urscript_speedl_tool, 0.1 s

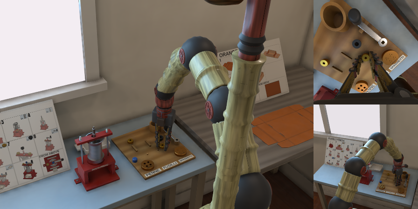R 59 1081 1320, 0 100 -1, 95 0 -30, 25. Camera 1118, 2 55 83, 100 -3 0

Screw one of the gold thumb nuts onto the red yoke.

speedl(in_tool([-0.025, -0.019, -0.126, 0.00, 0.00, 0.00]), a=5)
rq_move(255)
